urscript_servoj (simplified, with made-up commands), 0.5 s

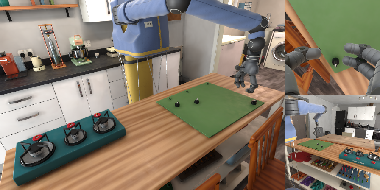R joints 97 0 -116 66 -69 17 9, 887 117 132, -1 -1 -100, -85 53 1, 44, tips 0 -34 158, 15 32 160, -15 33 160. Torso joints 829. Base. Camera 1282 -838 584, -76 46 -47, 55 83 -7
servoj([1.6952, 0.0013, -2.0272, 1.1452, -1.2112, 0.3001, 0.1561])
rq_move(181)
set_thumb([0.000, -0.034, 0.158])
set_index([0.015, 0.032, 0.160])
set_middle([-0.015, 0.033, 0.160])
set_torso([0.829])
set_base([0.000, 0.000, 0.0000])

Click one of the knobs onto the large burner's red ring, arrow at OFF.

servoj([1.5976, -0.2501, -2.1283, 0.7531, -1.1851, 0.4075, 0.0386])
rq_move(180)
set_thumb([0.000, -0.035, 0.158])
set_middle([-0.015, 0.033, 0.161])
set_torso([0.827])
set_base([0.000, 0.000, 0.0002])
